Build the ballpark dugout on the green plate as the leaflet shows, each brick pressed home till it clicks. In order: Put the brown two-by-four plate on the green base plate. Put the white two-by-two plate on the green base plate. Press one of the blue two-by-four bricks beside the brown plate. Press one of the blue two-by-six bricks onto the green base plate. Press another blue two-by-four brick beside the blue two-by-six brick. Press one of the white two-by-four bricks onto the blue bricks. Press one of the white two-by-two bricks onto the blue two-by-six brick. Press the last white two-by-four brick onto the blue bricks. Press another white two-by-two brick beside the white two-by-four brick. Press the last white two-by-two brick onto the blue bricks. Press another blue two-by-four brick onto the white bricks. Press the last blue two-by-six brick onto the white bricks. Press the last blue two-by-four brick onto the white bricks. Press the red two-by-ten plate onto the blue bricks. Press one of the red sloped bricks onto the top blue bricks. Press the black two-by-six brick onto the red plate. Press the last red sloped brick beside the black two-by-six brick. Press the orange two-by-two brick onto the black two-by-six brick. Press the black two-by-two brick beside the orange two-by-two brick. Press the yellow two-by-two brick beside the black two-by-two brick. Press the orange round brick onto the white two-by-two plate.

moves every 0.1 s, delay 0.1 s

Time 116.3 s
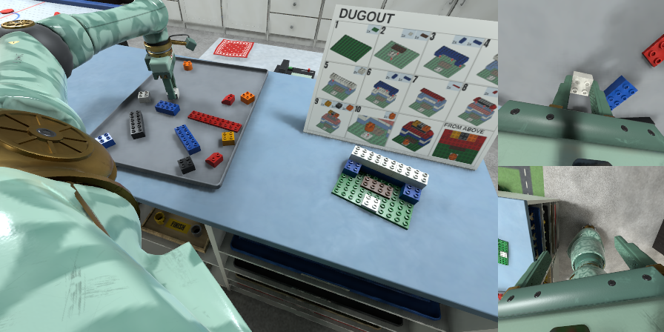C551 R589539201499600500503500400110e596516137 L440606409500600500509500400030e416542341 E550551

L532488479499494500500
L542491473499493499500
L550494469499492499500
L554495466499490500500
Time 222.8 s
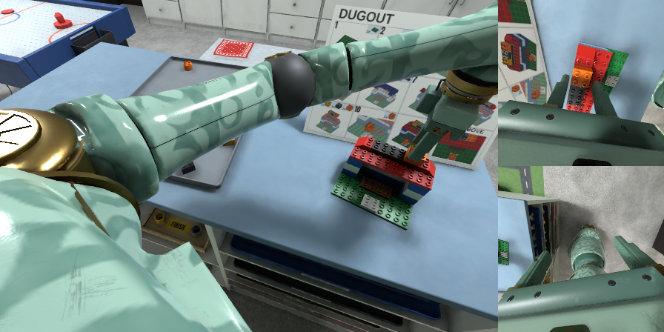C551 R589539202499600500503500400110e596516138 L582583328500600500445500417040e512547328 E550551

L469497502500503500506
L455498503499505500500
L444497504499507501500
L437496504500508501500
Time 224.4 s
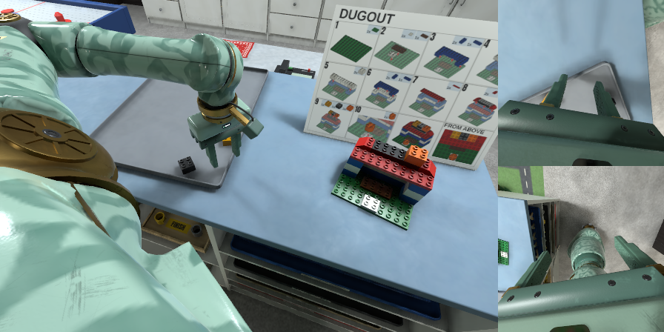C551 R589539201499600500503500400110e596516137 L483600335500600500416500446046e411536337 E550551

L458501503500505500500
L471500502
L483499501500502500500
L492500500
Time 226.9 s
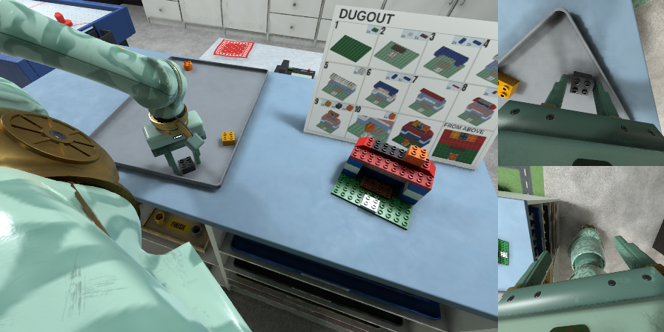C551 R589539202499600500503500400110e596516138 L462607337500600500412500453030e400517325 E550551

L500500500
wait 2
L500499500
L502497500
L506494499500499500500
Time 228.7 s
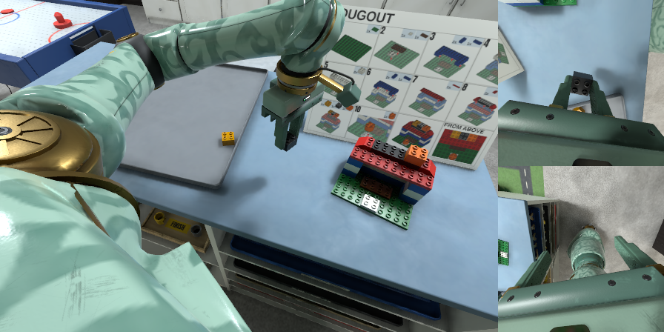C551 R589539201499600500503500400110e596516138 L522583334499600500427499432030e455549351 E550551

L563491497500492499500e559487491
L563498497500492499500e558497484
L562503497500492499500
L559504497501493498500
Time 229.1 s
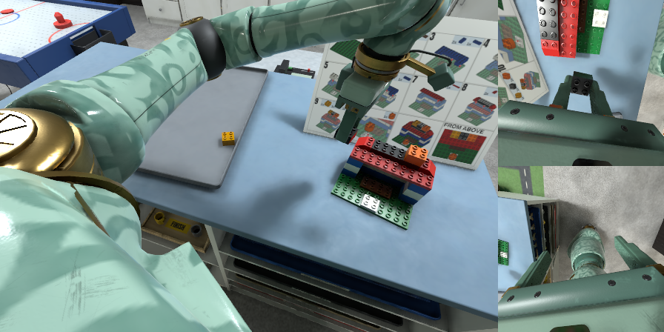C551 R589539201499600500503500400110e596516138 L551578333498600499436498423030e483544347 E550551

L550503497501494498500
L540502499501495498500
L527502500501496498500
L516503500
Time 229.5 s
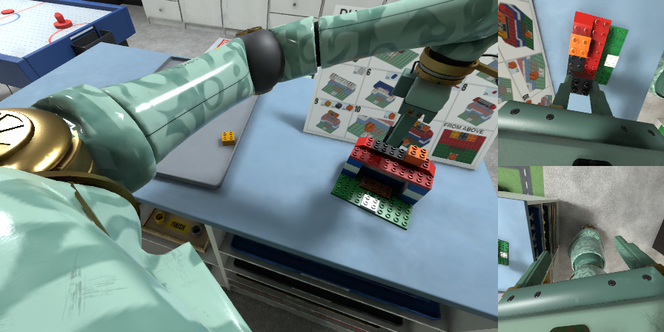C551 R589539202499600500503500400110e596516138 L573579332499600500443499418030e504543336 E550551

L507502500500499499500
hold
hold
hold
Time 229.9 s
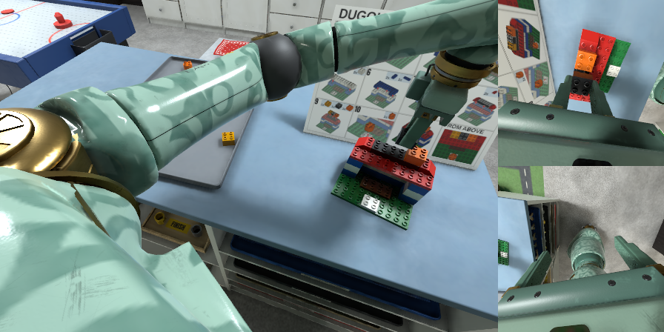C551 R589539202499600500503500400110e596516137 L578580331500600500445500416030e507543333 E550551

hold
L499503500
L498507501
L498510501
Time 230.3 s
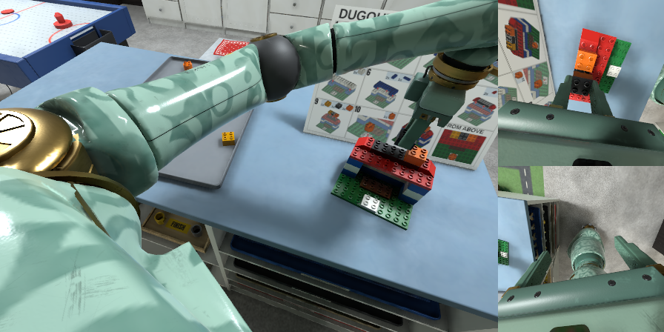C551 R589539202499600500503500400110e596516138 L577581332500600500445500416030e507544333 E550551

L499512500
L500510499
L501507498
L501505499
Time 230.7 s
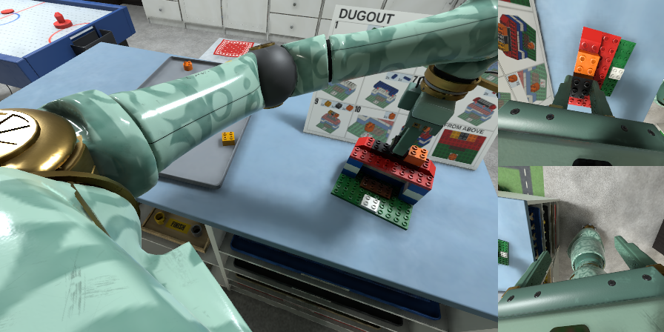C551 R589539202499600500503500400110e596516137 L577586332500600500445500416030e506547333 E550551

L500505500
L499505500
L499506500
L499508500
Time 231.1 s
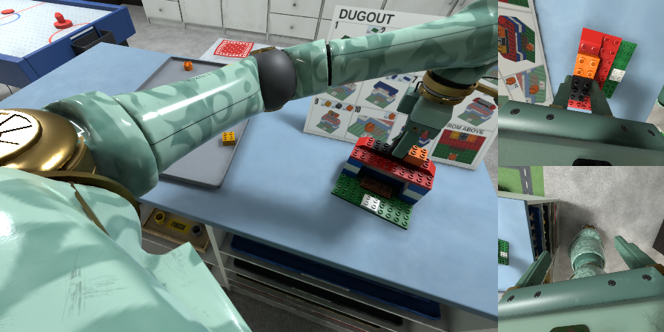C551 R589539202499600500503500400110e596516138 L578588332501600500445500417030e507548333 E550551

L499509500500500501500
hold
hold
hold
L500503500
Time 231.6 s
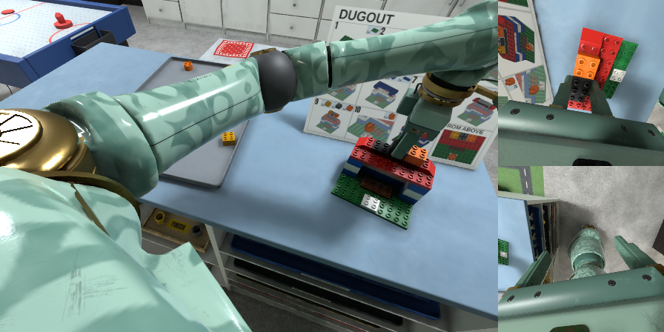C551 R589539202499600500503500400110e596516138 L578588332500600501445501417030e507549333 E550551

L500500500499500500510e501503499
L500499500
hold
hold
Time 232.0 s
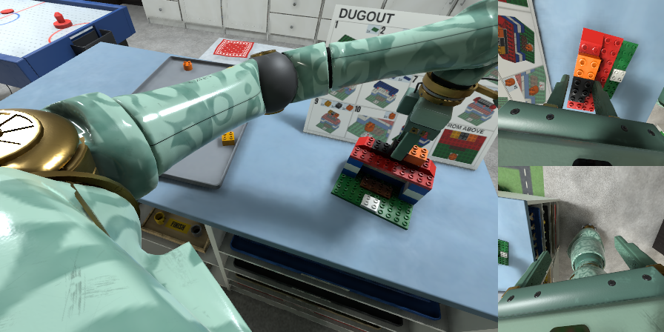C551 R589539201499600500503500400110e596516137 L578588332500600500445500417040e507549332 E550551

hold
hold
L500498500
L500492500
L499487499
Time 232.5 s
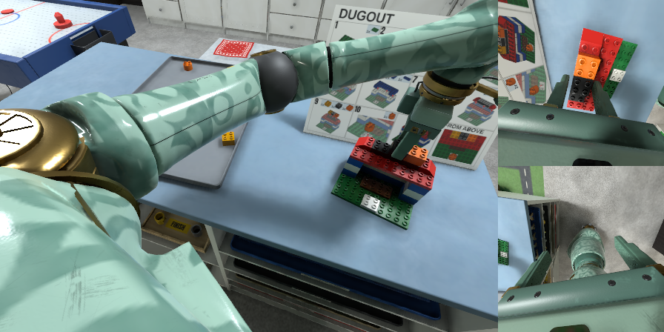C551 R589539202499600500503500400110e596516137 L578587332500600500445500417040e507549333 E550551

L495486499500499500500
L489488499500497500500
L479491498500494500500
L468494496500490500506
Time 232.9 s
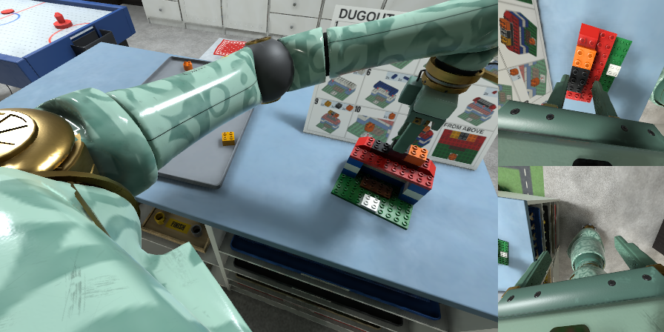C551 R589539201499600500503500400110e596516137 L574582331500600500448500415040e505545335 E550551

L454495494500486500500
L443496493499482501500
L436505493499480501500
L435516493499480501500e441506519
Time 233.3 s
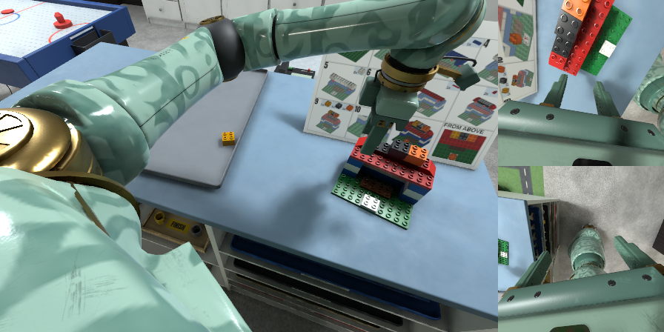C551 R589539201499600500503500400110e596516137 L553580329501600501469501405046e488542346 E550551

L448526493498484501500
L462531495499488501500
L467533496499490501500
L467532496499490501500
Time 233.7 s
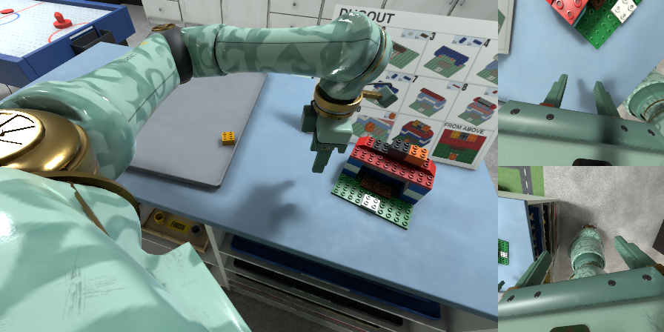C551 R589539201499600500503500400110e596516137 L532592326501600501491501400046e466547351 E550551

L464523496500489501500
L463512495500489501500
L472504496499492500500
L483501498499495500500
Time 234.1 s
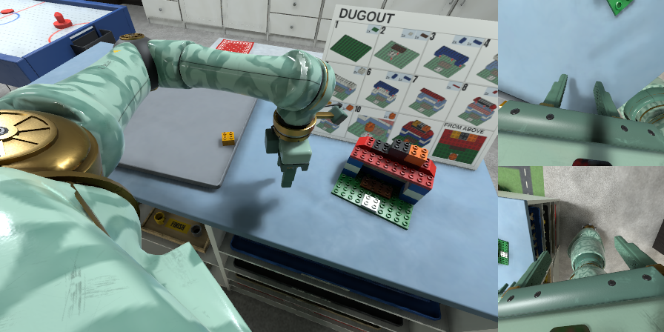C551 R589539201499600500503500400110e596516137 L517601325500600500507500400046e451551351 E550551

L492500499
hold
hold
hold
B500503500
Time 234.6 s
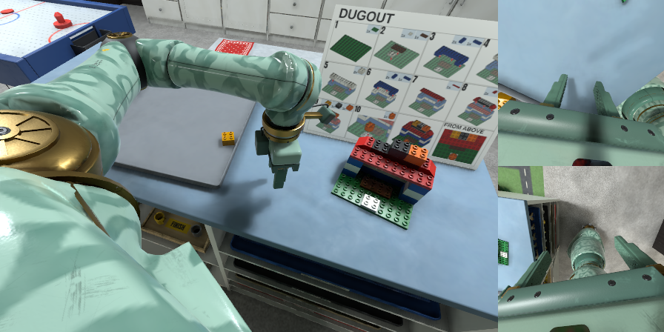C551 R589539201499600500503500400110e596516137 L514601324500600500510500401046e446550351 E550551

B500513500
B501526500
B501539500
B501548500
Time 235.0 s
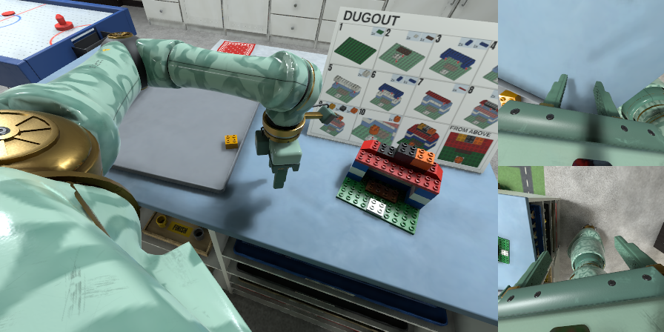C551 R589539202499600500503501400110e596516138 L514600325500600500510500401046e446550351 E550551

B502552500
B502554500
B501551500
B501543500
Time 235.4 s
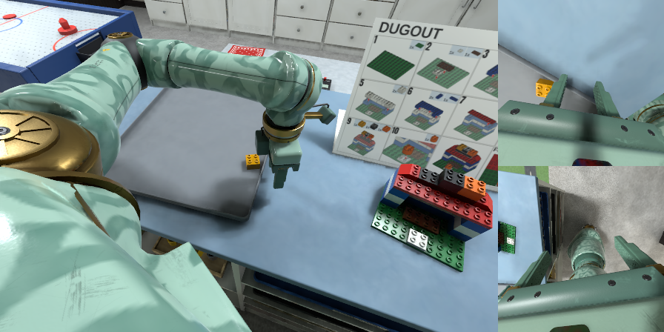C551 R589539201499600500503500400110e596516137 L514601324500600500510500401046e446550351 E550551

B501533500
L501499498 B501520500
hold
hold
